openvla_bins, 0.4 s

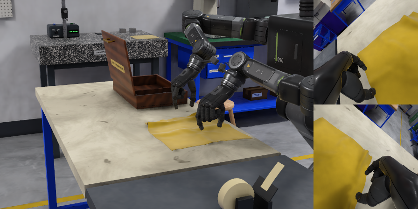R 103 0 1675, 5 97 22, -90 14 -41, 33, tips 15 14 125, 15 80 126, 6 43 74, -10 41 66, -21 39 59. L 178 68 1461, 2 96 29, 93 -12 34, 32, tips 15 -14 124, 15 -79 125, 7 -44 74, -9 -40 66, -21 -39 60. Base. Camera 535, 0 -96 -28

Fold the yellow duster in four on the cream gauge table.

127 131 128 128 137 130 88 128 128 128 128 128 128 128 128 128 128 128 128 128 128 128 128 128 128 128 128 128 87 128 128 128 128 128 128 128 128 128 128 128 128 128 128 128 128 128 128
